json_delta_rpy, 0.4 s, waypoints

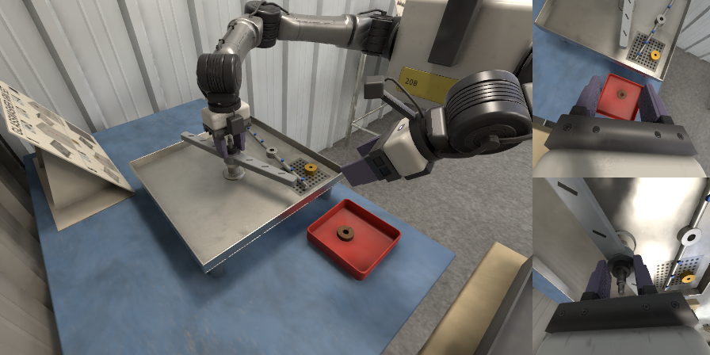R 631 -207 155, 0 0 -100, -100 4 0, 37. L 553 87 232, 18 -68 -71, -97 -26 0, 60. Camera 895 267 506, -47 -60 -64, -77 63 -3

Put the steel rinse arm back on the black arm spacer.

{"right": {"position": {"x": 0.1, "y": -0.2, "z": 33.2}, "rotation": {"roll": 0.0, "pitch": 0.0, "yaw": 0.1}}}
